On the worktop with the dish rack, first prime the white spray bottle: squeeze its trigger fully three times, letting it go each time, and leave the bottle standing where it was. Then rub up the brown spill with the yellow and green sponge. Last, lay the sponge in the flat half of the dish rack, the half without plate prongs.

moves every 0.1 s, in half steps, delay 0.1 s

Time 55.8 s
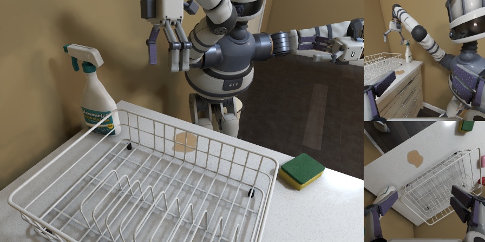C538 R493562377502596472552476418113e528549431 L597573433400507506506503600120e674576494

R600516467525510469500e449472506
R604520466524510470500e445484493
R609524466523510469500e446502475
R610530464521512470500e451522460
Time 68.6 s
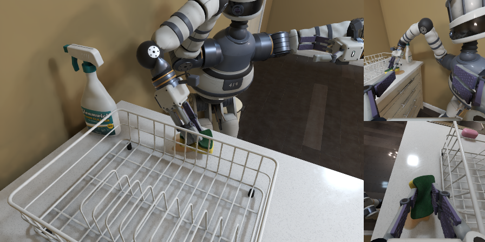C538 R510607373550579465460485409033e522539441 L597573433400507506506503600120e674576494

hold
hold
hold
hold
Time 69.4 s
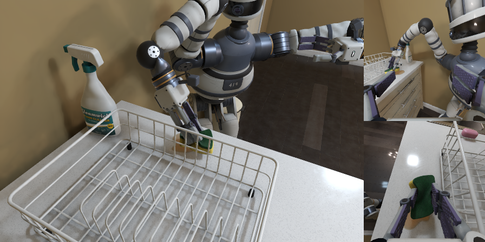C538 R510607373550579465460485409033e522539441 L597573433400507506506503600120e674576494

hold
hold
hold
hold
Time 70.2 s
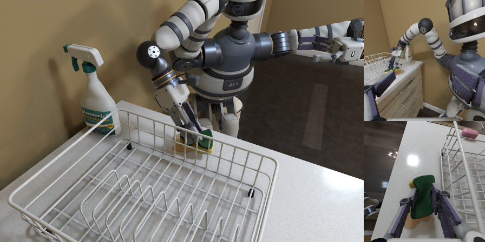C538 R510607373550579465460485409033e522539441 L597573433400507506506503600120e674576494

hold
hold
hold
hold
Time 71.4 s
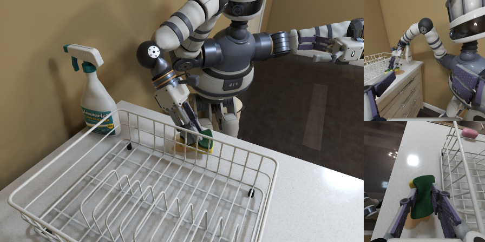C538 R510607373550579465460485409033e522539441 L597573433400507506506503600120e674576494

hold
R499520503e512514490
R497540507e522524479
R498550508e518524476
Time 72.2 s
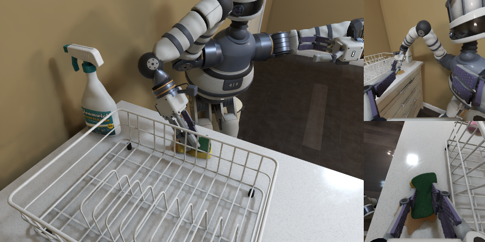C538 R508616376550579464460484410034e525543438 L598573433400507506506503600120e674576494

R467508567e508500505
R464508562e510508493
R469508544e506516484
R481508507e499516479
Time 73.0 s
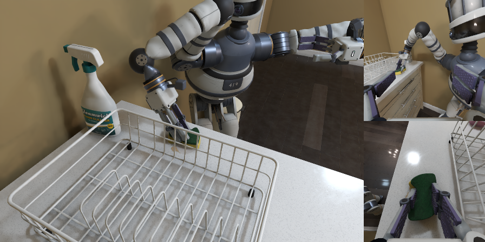C538 R502616382550579465460485409033e526544436 L597573433400507506506503600120e674576494

R515506445500500500500
R495506477
R477506512
R467504545
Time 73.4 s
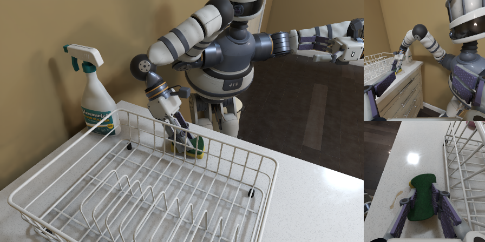C538 R504616375550580466461486409034e526547432 L597573433400507506506503600120e674576494

R464504562e490484514
R467506564e499496506
R476502551e505506497
R486488533e508502502
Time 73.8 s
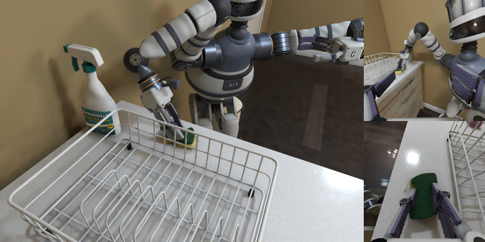C538 R497616385550579464460484410034e524544434 L597573433400507506506503600120e674576494

R492466517e505492511
R495446508e504484521
R497436507e502482525
R499458506
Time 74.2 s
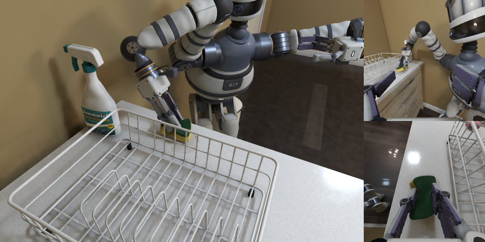C538 R496608389550579465460485410033e525543437 L597573433400507506506503600120e674576494

R501482502
hold
R499500498
hold
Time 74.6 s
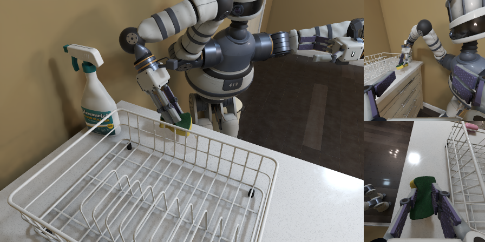C538 R496604389550580465460485409033e526542439 L597573433400507506506503600120e674576494

R505508504
R517522508
R526536511
R528546513
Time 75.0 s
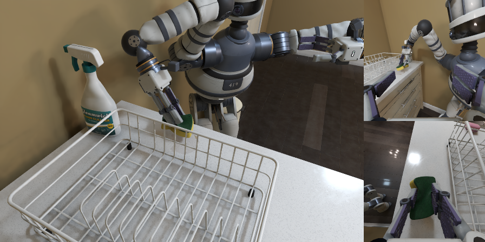C538 R498607390550579465460485409033e527542439 L597573433400507506506503600120e674576494

R526546511
R520542509
R519530500e516516492
R525518486e519518493
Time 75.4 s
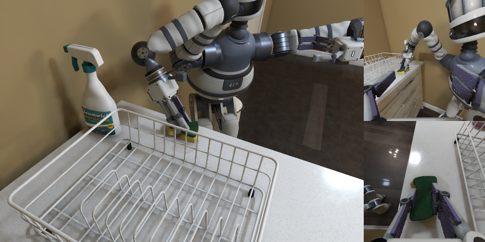C538 R502615392550579464460484410033e530544439 L597573433400507506506503600120e674576494

R534512471e523518495
R542508461e524518496
R542506458e522518498
R537506462e519516497
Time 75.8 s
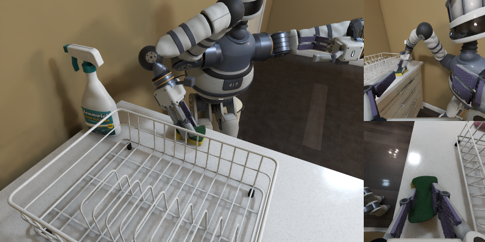C538 R508616387549580465460485409033e534547438 L597573433400507506506503600120e674576494

hold
R498506501
R479506523
R466506536
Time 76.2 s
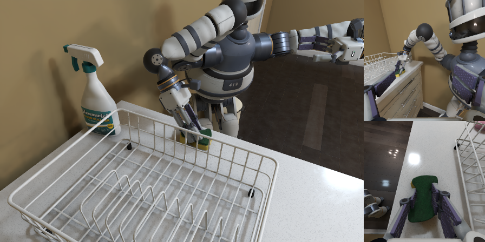C538 R511616384550579465460485409034e537549438 L597573433400507506506503600120e674576494

R461506539
R463506536
R470494524
R477476508e488494500
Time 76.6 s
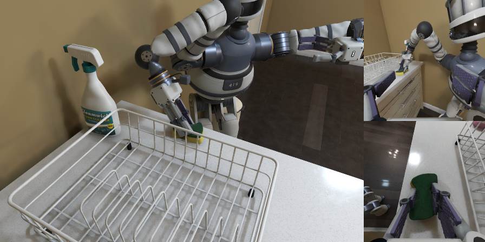C538 R504616391550579464460484410034e532545438 L597573433400507506506503600120e674576494

R478456495
R479438485
R481442486
R490468492
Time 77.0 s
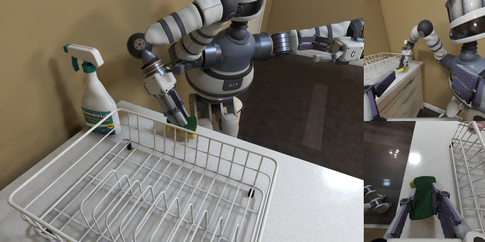C538 R500607390550580465460485409033e529543440 L597573433400507506506503600120e674577494

hold
hold
hold
R485478495502496496500
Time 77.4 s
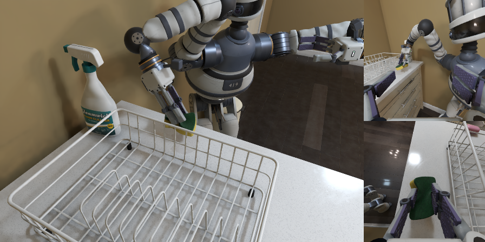C538 R499604389550580465460485409033e528542441 L597573433400507506506503600120e674577494

R474452489507492493500
R464428481510488489500e436488482
R465414472511486488500e427492478
R478406459511484488500e423496476
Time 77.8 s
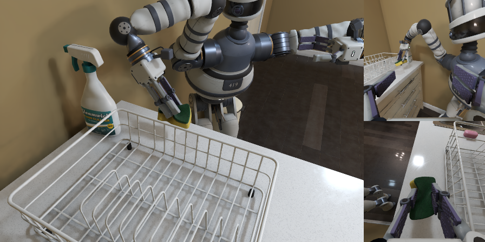C538 R494594387556579473465492407033e520540439 L597573433400507506506503600120e674577494

R495410448509486487500e427502476
R515424431504490488500e440514470
R530444417499494491500
R534468402493498497500
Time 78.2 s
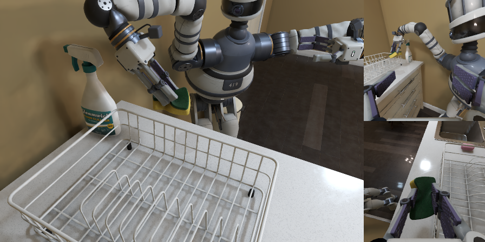C538 R494577375563576483474500403033e506541433 L597573433400507506506503600120e674576494

R529488393487504501500
R514506389483508504500
R501520387480510506500
R494538402482510505500
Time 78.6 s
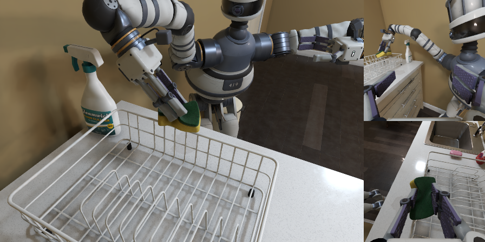C538 R498575354560577477473493404033e498548425 L597573433400507506506503600120e674576494

R497554421484508505500
R509572447e523530476
R519584466e545520485
R523586480e551516486
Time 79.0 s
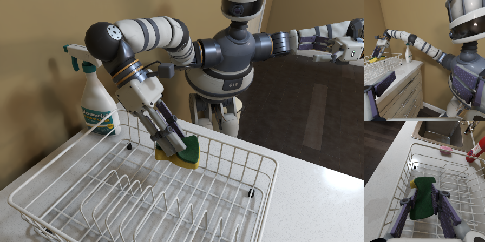C538 R498587341557576469470485406033e494558417 L597573433400507506506503600120e674576494

R523582488
R518568491
R516558492
R512548492
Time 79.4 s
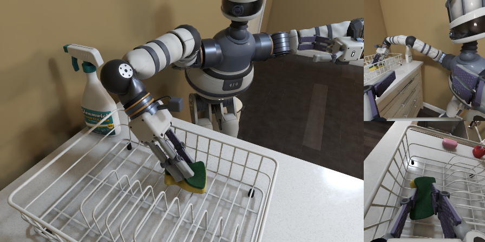C538 R502603338557576469469484406033e503561415 L597573433400507506506503600120e674576494

R510540493
R507524496
hold
hold
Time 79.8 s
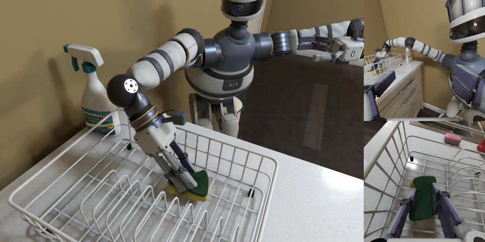C538 R504609337557576468469484406033e505563414 L597573433400507506506503600120e674576494

hold
hold
R502504499500500500540
R502504499500500500540
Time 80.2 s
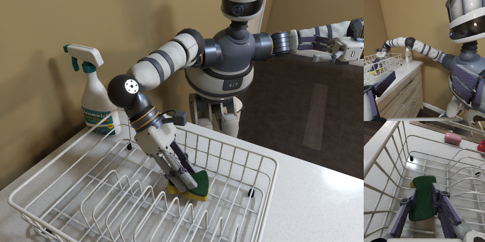C538 R504609337557576468469484406033e505563414 L597573433400507506506503600120e674576494

R502504499500500500540
R500504500502500499540
R500502500502500499532
hold
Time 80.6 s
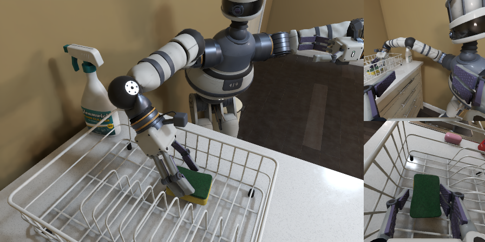C538 R504610337557576469469484406074e505563414 L597573433400507506506503600120e674577494

R500498500
hold
hold
hold
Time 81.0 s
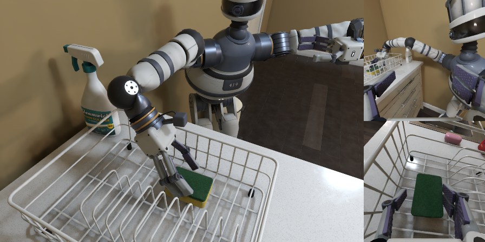C538 R504609337557576469469484406080e505563414 L597573433400507506506503600120e674576494

R497486502
R490460507
R483434511
R478420514
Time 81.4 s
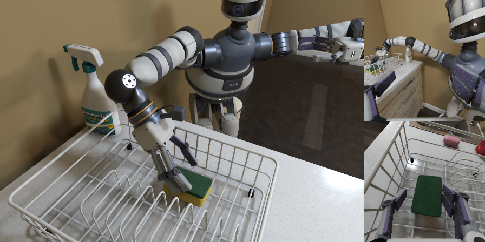C538 R503604338557576469469484406080e504562414 L597573433400507506506503600120e674576494

R478414521500500500505e478474517
R479412530e485472521
R484412539500500500511
R486416545
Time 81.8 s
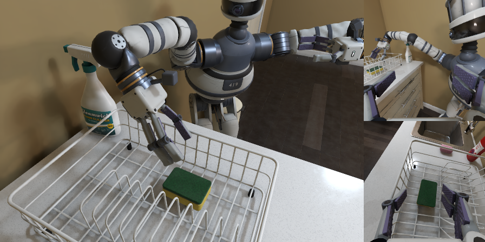C538 R499587343557576468469484406080e500556418 L597573433400507506506503600120e674576494

R489426543500500500515
R491442537
R495462525
hold
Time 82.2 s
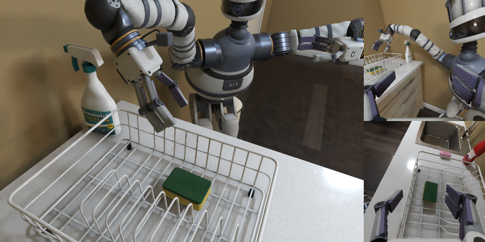C538 R496573351556576468468484407095e498549424 L597573433400507506506503600120e674576494

hold
hold
R500500500
hold
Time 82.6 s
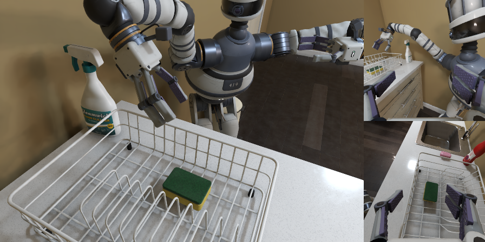C538 R496572351556576468469484406095e498548425 L597573433400507506506503600120e674576494

hold
hold
hold
hold
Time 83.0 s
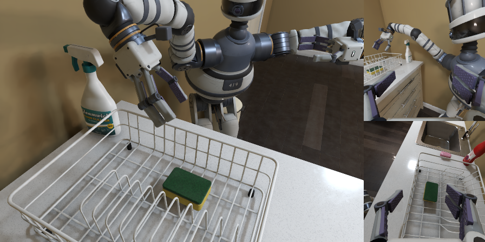C538 R496572352556576468469484406095e498548425 L597573433400507506506503600120e674576494

hold
hold
hold
hold
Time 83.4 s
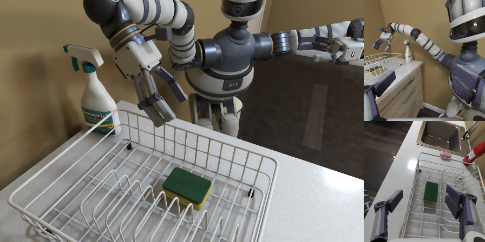C538 R496572352556576468469484406095e498548425 L597573433400507506506503600120e674576494

hold
hold
hold
hold
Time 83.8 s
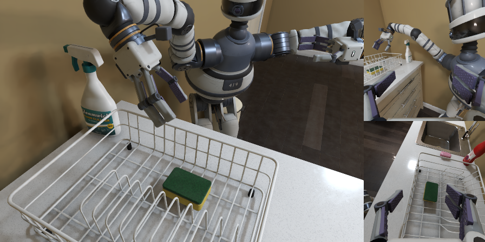C538 R496572352556576468469484406095e498548425 L597573433400507506506503600120e674576494

done
